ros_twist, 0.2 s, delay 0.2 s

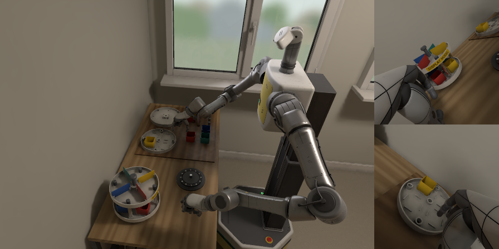R 581 -160 107, 1 0 -100, 100 0 1, 53, tips 11 3 134, 16 98 135, 7 47 80, -11 44 71. L 440 476 151, 20 -5 -98, -94 27 -21, 12, tips 16 -31 122, 18 -72 124, 7 -47 80, -11 -43 71. Base. Camera 394 1145 1129, 9 -80 -59, -99 -12 2

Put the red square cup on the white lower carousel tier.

right_twist: {linear: {x: -0.104, y: -0.036, z: -0.044}, angular: {x: 0.00, y: 0.00, z: 0.00}}
right_gripper: {position: 0.053}
right_thumb: {thumb_x: 0.000, thumb_y: 0.000, thumb_z: 0.000}
right_index: {index_x: 0.000, index_y: 0.000, index_z: 0.000}
right_middle: {middle_x: 0.000, middle_y: 0.000, middle_z: 0.000}
right_ring: {ring_x: 0.000, ring_y: 0.000, ring_z: 0.000}
left_twist: {linear: {x: -0.002, y: -0.001, z: 0.001}, angular: {x: 0.00, y: 0.00, z: 0.00}}
left_gripper: {position: 0.012}
left_thumb: {thumb_x: 0.000, thumb_y: 0.000, thumb_z: 0.000}
left_index: {index_x: 0.000, index_y: 0.000, index_z: 0.000}
left_middle: {middle_x: 0.000, middle_y: 0.000, middle_z: 0.000}
left_ring: {ring_x: 0.000, ring_y: 0.000, ring_z: 0.000}
cmd_vel: {linear: {x: 0.000, y: 0.000}, angular: {z: 0.00}}
